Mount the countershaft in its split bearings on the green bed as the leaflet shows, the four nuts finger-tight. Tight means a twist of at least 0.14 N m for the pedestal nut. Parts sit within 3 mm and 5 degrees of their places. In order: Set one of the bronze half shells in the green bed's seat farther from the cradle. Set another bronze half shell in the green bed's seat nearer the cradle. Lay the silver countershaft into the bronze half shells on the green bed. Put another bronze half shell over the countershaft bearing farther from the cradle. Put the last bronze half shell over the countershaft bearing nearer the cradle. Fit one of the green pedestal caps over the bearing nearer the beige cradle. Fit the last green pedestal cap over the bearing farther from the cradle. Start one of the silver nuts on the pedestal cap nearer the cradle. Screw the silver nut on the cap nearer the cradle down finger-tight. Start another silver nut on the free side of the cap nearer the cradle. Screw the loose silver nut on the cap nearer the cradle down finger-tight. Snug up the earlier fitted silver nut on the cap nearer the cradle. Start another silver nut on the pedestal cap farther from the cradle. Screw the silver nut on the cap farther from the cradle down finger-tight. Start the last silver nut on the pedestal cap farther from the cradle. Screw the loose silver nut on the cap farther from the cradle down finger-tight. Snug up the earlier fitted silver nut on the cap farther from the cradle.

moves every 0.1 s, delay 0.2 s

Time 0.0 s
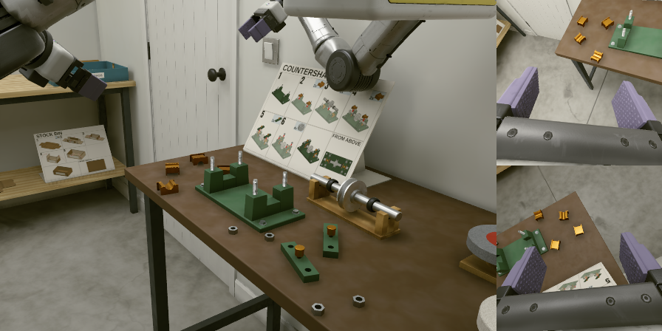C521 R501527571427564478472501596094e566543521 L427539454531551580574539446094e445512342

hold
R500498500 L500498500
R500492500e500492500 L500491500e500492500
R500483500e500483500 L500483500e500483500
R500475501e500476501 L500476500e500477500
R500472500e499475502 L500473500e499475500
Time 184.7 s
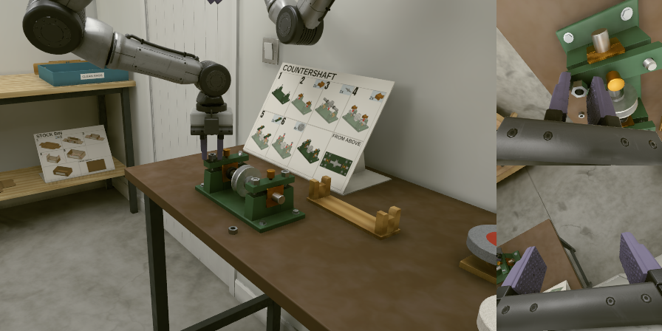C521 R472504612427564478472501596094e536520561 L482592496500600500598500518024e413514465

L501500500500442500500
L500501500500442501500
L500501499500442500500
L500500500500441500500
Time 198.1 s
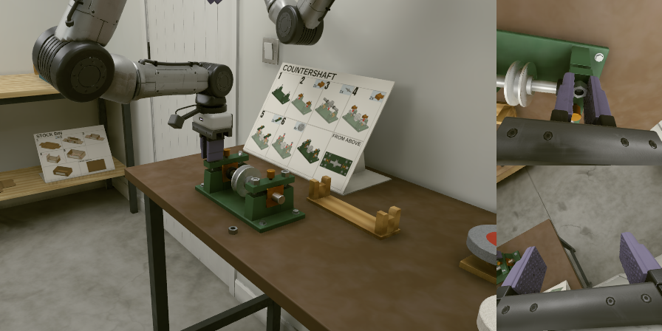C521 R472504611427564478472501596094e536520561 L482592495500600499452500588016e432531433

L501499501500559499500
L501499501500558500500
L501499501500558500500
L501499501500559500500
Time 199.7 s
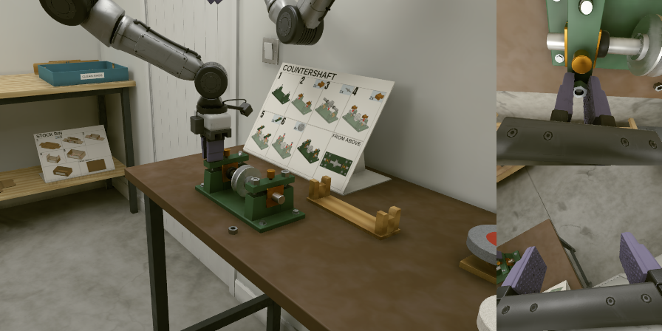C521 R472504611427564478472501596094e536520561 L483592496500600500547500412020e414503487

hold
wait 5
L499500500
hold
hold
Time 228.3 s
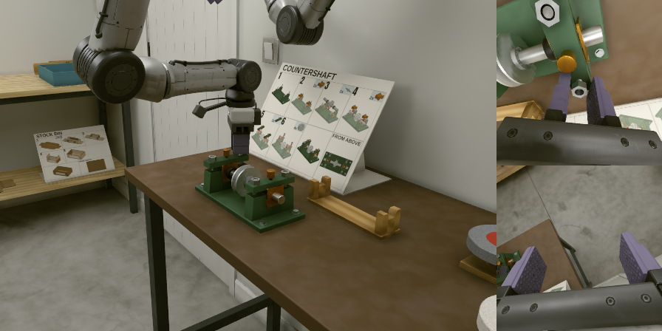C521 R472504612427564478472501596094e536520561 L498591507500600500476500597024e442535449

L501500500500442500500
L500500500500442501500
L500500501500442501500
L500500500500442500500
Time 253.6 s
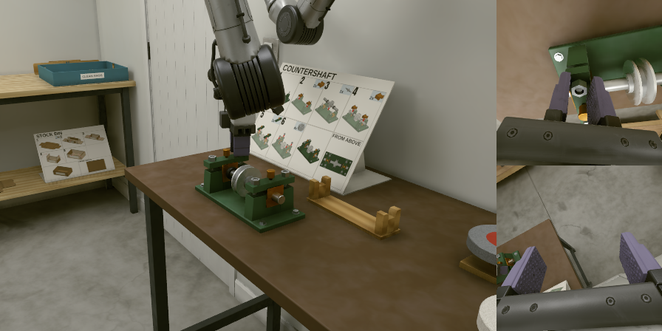C521 R472504612427564478472501596094e536520561 L499593507500600499534499406024e504536427

hold
L501500501500501500476
hold
hold
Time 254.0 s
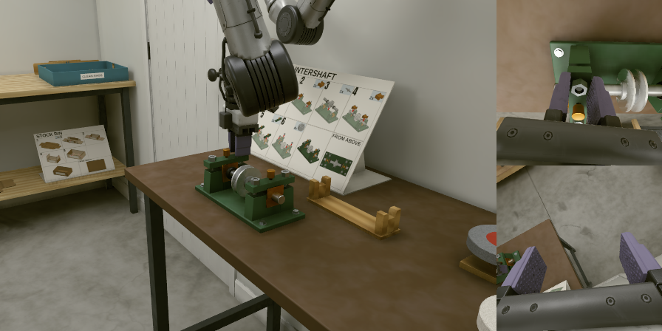C521 R472504611427564478472501596094e536520561 L498592507500600500545500411024e508534427

hold
hold
hold
L500500500500512500500
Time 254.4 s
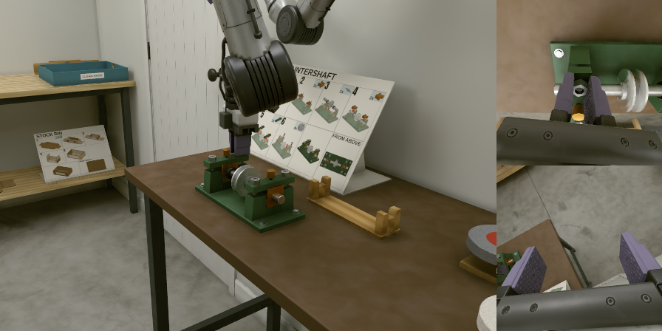C521 R472504611427564478472501596094e536520561 L498592507500600500544500410016e508534427

L500500501500535500500
L500500501500552500500
L500500500500558500500e447513500
L501500500500559500500
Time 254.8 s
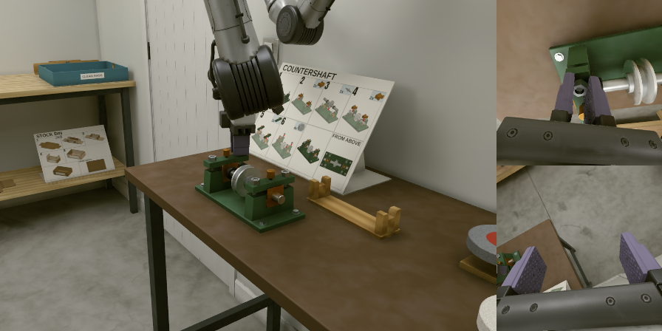C521 R472504611427564478472501596094e536520561 L498592507500600500514500401016e503536426

L501500500500559500500
L501500500500559500500
L500500500500558500500e450502514
L500500499500558500500
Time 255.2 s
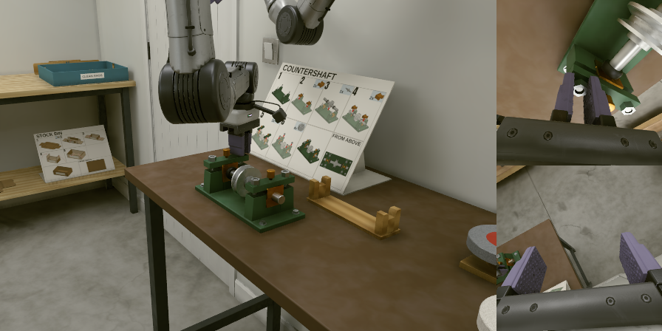C521 R472504612427564478472501596094e536520561 L498593507500600500436500423016e482540428

L500500499500558500500
L500500499500558500500
L500500499500558500500
L499500499500559500500
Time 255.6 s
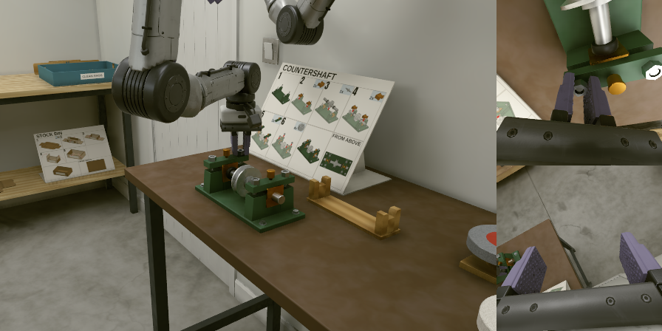C521 R472504612427564478472501596094e536520561 L499593508500600500400500496016e463540434

L499500499500559500500
L499500499500558500500e466489530
L499500499500558500500
L499500499500559500500
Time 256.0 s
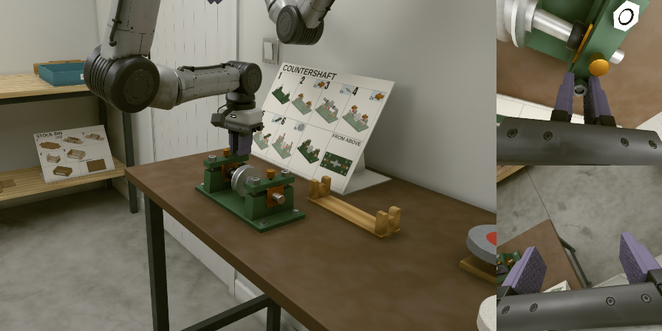C521 R472504612427564478472501596094e536520561 L499593507500600500430500572016e448537444

L499500500500559501500
L499500500500558501500
L499500500500558500500
L499500500500559500500
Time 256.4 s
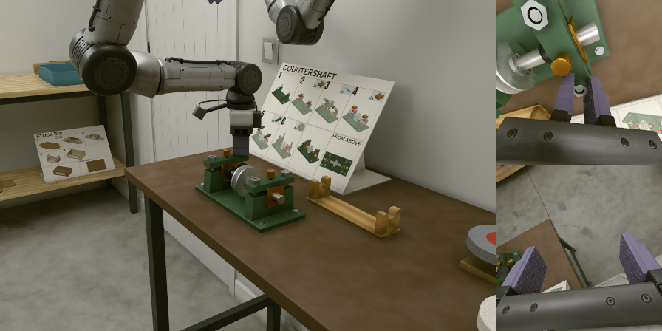C521 R472504612427564478472501596094e536520561 L499593507500600500507500600016e436532456

L499500501500558500500
L499500501500558501500
L499500501500559501500
L499500501500559500500
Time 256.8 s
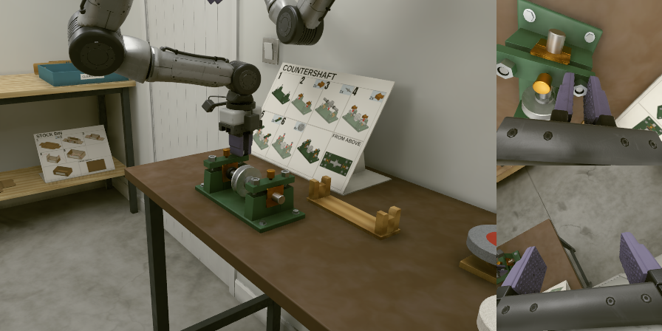C521 R472504611427564478472501596094e536520561 L499593507500600500578500562016e429525470

L499500501500558500500
L500500501501558500500
L500500501501559500500
L500500501500559500500
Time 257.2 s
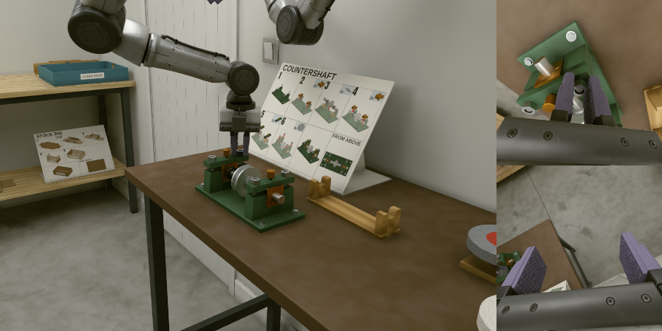C521 R472504612427564478472501596094e536520561 L499593507500600500599500483016e426516485

L500500501500559500500
L500500501500546500510
L500500501500524500508
hold
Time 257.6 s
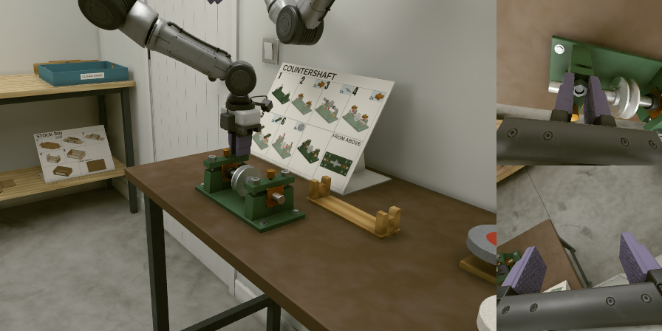C521 R472504612427564478472501596094e536520561 L498593507500600500554500416016e428505500

hold
hold
hold
hold
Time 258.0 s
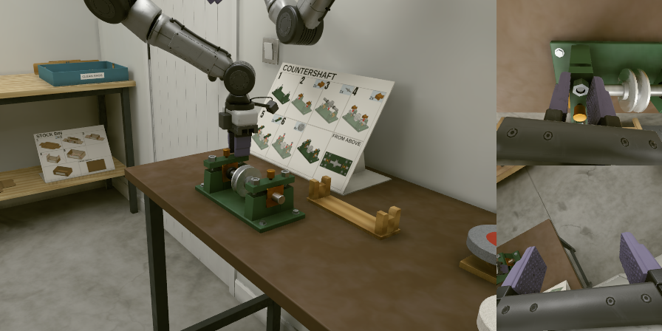C521 R472504611427564478472501596094e536520561 L498593507500600500544500410024e430502504

L501500500
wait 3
L500500500501477500500
L500500500501454500500
L500500499500442500500
